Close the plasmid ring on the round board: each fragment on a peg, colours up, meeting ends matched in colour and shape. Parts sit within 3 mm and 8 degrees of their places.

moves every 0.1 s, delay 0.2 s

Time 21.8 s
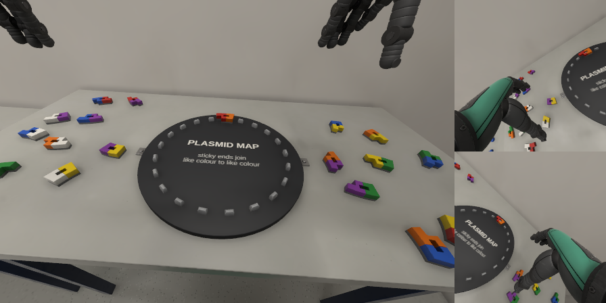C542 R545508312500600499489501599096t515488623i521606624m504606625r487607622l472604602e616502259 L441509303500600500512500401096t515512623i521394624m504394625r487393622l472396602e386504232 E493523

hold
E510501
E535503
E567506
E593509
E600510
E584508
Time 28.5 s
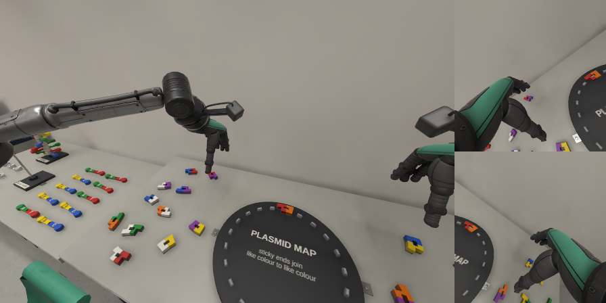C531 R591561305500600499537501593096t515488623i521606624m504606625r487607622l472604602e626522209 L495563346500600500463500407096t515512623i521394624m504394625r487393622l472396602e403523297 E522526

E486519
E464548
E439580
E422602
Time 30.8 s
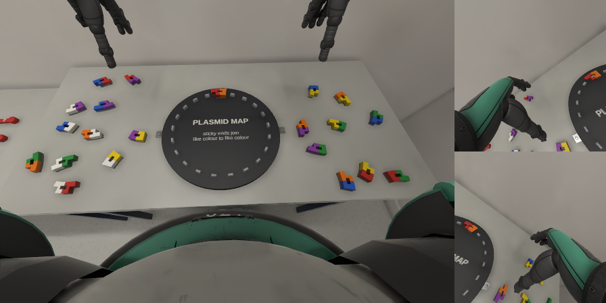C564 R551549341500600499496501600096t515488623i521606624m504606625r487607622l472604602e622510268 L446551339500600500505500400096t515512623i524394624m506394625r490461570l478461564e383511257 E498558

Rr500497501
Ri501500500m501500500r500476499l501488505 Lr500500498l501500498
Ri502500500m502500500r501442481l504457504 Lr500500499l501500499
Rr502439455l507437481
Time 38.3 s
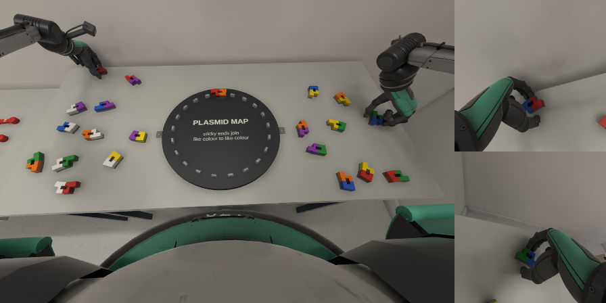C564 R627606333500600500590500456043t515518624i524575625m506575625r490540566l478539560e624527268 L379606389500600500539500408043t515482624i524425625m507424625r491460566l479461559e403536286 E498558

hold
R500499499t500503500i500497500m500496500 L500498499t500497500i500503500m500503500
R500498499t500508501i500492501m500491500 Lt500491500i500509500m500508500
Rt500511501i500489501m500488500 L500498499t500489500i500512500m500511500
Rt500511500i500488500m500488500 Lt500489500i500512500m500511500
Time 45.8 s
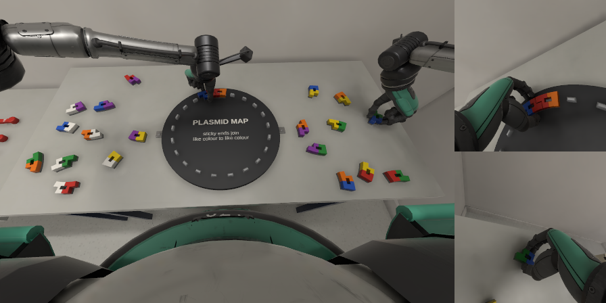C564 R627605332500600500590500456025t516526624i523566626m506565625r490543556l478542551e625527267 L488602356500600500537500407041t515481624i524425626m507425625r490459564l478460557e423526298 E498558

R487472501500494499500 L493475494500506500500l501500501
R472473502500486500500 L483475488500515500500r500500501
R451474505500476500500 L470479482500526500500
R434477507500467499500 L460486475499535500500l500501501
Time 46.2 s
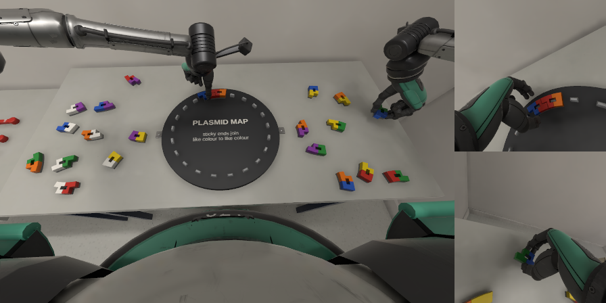C564 R622596333500600500593500464025t516526624i523566626m506565625r490543556l478542551e625525265 L485593354500600500528500404048t515485624i524422625m507422625r490460566l479460559e416521295 E498558

R424485509500463499500e492491516 L454493471499540499500e436494446
R424494508499462500500e487491523 L454498470499541499500
R430499508499464500500e486493523 L458500473499539499500
R437501507499467500500e486496522 L462501475499536500500
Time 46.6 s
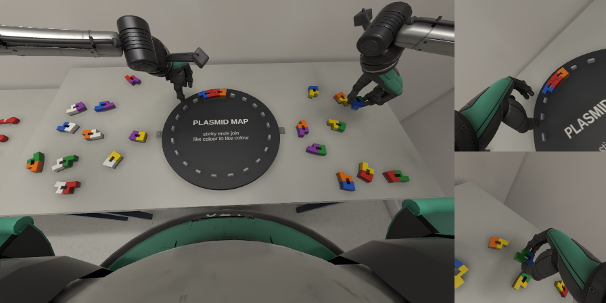C563 R594589337501600500599499513025t516526624i523566626m506565625r490543556l478542551e623522271 L468589343500600500476500403048t515485624i524422626m507422625r490460566l478461559e392518275 E498558

R440500508500469501500e483495523 L465498478500534500500
R441502507500470501500e482496523 L465501477499532500500
R441499507500470501500e481495522 L464500479499532499500
R439500507500469501500t502523493m499490497e478497523 L462500477499534499500
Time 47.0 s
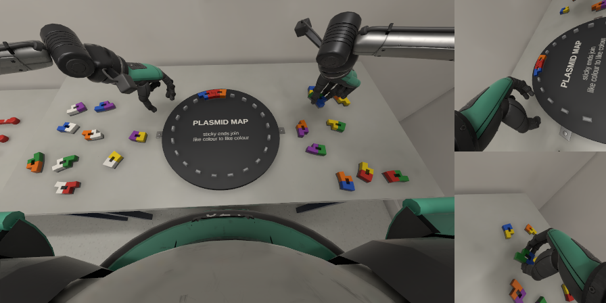C563 R568590340501600500583499556025t516526624i523566626m506565625r490543556l478542551e615520281 L452590333499600500433500426048t515485624i524422626m507422625r490460566l478461559e380521255 E498558

R436500508500468501500e477496523 L461501476499536500500
R432500508500466501500e473496524 L459499474499538500500
R428499509501464500500e471497524 L457500473499540500500
R425500509501462501500e468499523 L454500471499541500500
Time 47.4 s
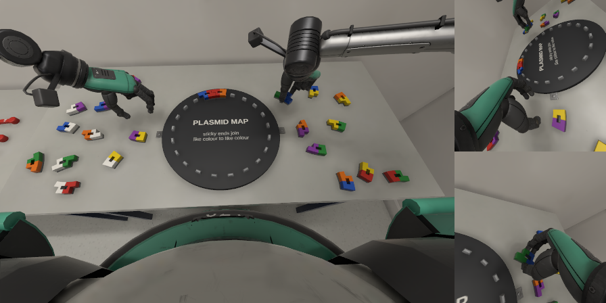C563 R542590343501600499550500587024t516526624i523566626m506565625r490543556l478542551e605518291 L437589324499600501406500467048t515485624i524422626m507422625r490460566l478461559e377525245 E498558

R424500510500461501500e465500522 L454500471499542500500
R424500510500461501500e464500520 L454499471498543500500
R424500509500462501500e460502519 L454500471498543500500
R426501510501463501500e458504517 L453503471499542501500
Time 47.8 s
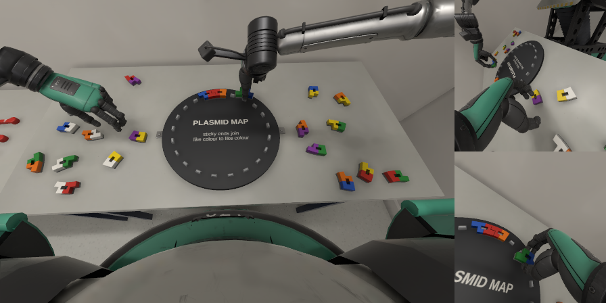C564 R510590346501600499497501600024t516526624i523566626m506565625r490543556l478542551e591518300 L418589312500600501403500525048t515485624i524422626m507422625r490460566l478461559e376526242 E498558

R430506509501464501500t501523492e459507514 L453509471499542501500
R443511507500471501500 L454512471498541502500
R461512506500480502500 L457512473498539502500
R479512504500489502500 L465513477498532502500
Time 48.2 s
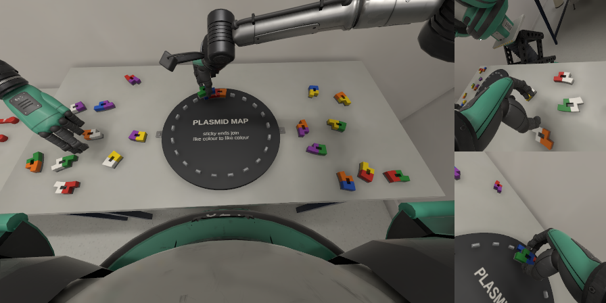C564 R482592349502600500450501587024t515527624i523566626m506566626r490543556l478542551e574520306 L399592300501600502433499575048t515485624i524422626m507422625r490460566l478461559e376526241 E498558

R493509503 L476512485499523501500
R500507502 L487511491499513501500
R501505501 L494509496
R501504501 L498506499
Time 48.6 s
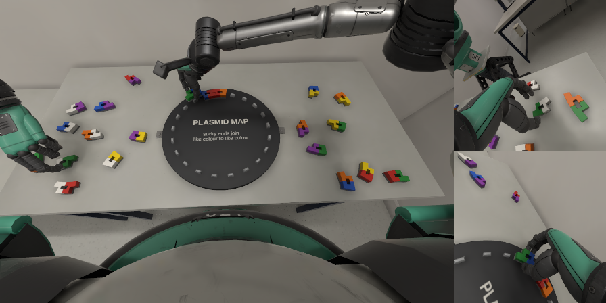C563 R476597350500600500442500581024t515527624i523566626m506566626r490543556l478542551e570524307 L389598293501600501463500593048t515485624i524422626m507422625r490460566l478461559e376527239 E498558

hold
hold
hold
hold
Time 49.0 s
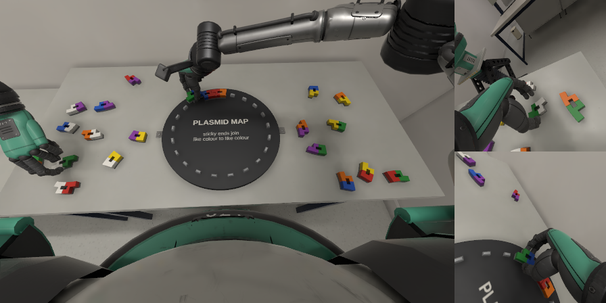C563 R477598350500600500442500581024t515527624i523566626m506566626r490543556l478542551e570524307 L388599293500600500463500593048t515485624i524422626m507422625r490460566l478461559e376527239 E498558

L500500500
R502500499500498500500 L499502501500499500500
R503500499500496500500 L498504502500498500500
L499505501
R501501500 L500505500t500497500i500503500m500503500
R500503500 L500505500t501496500i500502500m499502500
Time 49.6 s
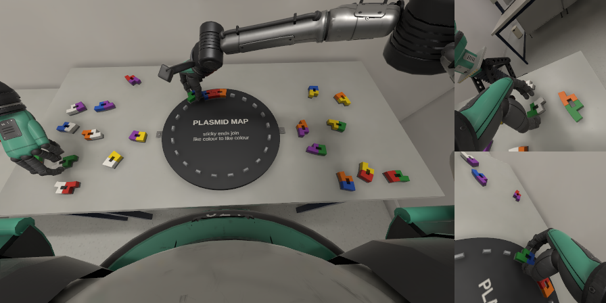C564 R477598350500600500439500579024t515527624i523566626m506566626r490543556l478542551e571524307 L387601293500600500462500592048t515485624i524422626m507422625r490460566l478461559e376528240 E498558

R500505500 L500505500t501489499i499505499m499505499r500500498l501500498
R500506500 L500505500t500498500i500502500m500501500r500500499l501500500
R501506500 L500505500t500501500i500501500r500500501
R501505500 L500505500i500498501r500500501
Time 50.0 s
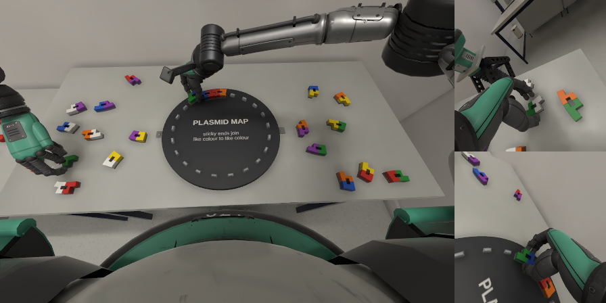C564 R477600350500600500439500579024t515527624i523566626m506566626r490543556l478542551e571525307 L388603293500600500462500592037t515477624i523426625m506426625r490460565l479461558e376528241 E498558

R501505501t502522493m500489495 L500504499i500499500
R500505500 L500502499
R500506500
R501506500e496500501 L500500500
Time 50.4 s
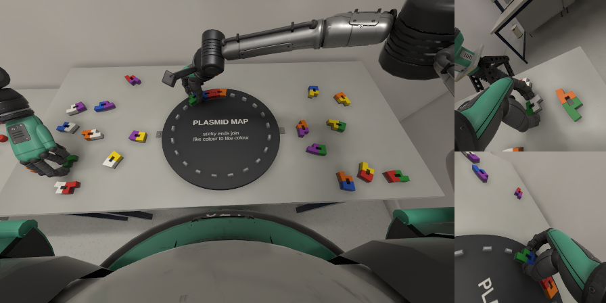C564 R478602351500600500439500579024t515527624i523566626m506566625r490543556l478542551e570527307 L387605293500600500462500592042t515481624i524425625m507425625r490460566l479461559e376528241 E498558

R501505500
R501503499
hold
R501503500500500499500
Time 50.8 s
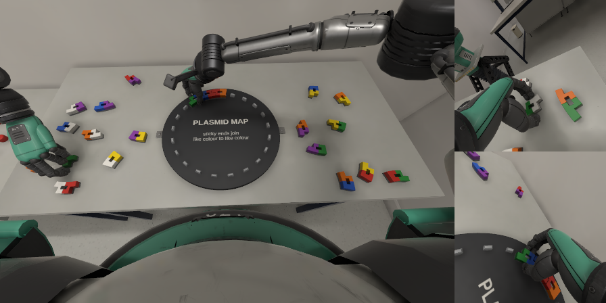C563 R478603351500600500439500579024t515527624i523566626m506566625r490543556l478542551e570527307 L387605293500600500462500592042t515481624i524425625m507425625r490460566l479461559e376528241 E498558

hold
Rt501517496i499491498m500492497 Lt500498500i500503500m500502500
R501501499t500506499i500497499m500497499 Lt500492500i500508500m500508500
R501500499t500499500i500501500m500501500 Lt500489500i500512500m500512500
Rt500499500i500501500m500501500 Lt500489500i500512500m500512500
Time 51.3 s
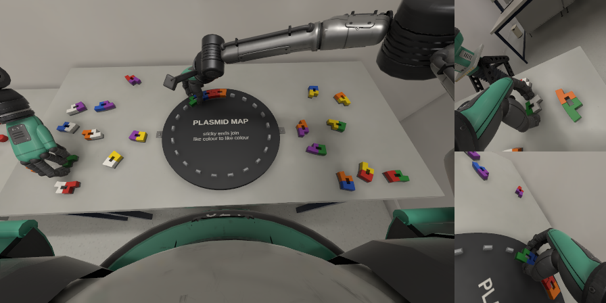C563 R478603351500600500439500579025t515526624i524566626m506566625r490543556l478542551e570527307 L387605293500600500462500592040t515481624i524426625m507426625r490460566l479461559e376528241 E498558

R500500500t500498500i500501500m500501500 Lt500497501i500502500m500505500
Rt500498500i500502500m500502500 Lt501493498i499503498m499502498r500500499
Rt500494500i499506500m500506500r500499501l500499501 Lt502483495i499506497m499505497r500500497l500500498
Rt500494500i500506500m500507500r500498504 Lt502476492i499510497m499508496
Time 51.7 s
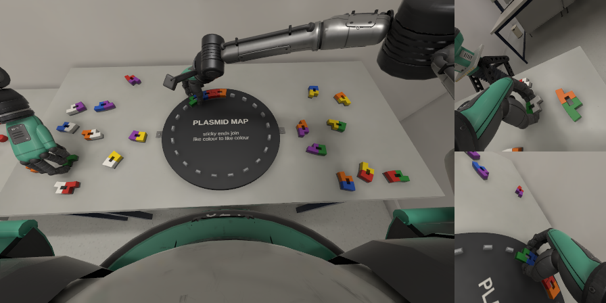C563 R478603351501600500439500579029t515525624i524569626m506568625r490543556l478542551e570527307 L387605293500600500462500592027t515476625i524434626m507434626r490460566l479461559e376528241 E498558

Rt500496500m500505500r500499504l501498505 Lt502478493m500509496r500500497l501500497
Rr500499507l501499504 Lt502478493i498513497m500511496r500500497l501499497
Rr500499505l501499506 Lr500500497
Rr500499505l500499504 Lr500500497l500500498
